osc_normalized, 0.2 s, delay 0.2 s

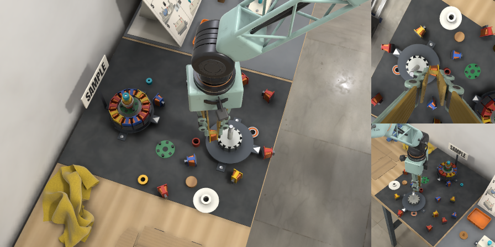R 875 170 118, 0 0 -100, 92 39 0, 21. Camera 731 649 1131, 19 -41 -89, -94 -33 -5

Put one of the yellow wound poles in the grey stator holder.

[-0.009, 0.016, -0.001, 0.005, 0.007, 0.141, 0.86]
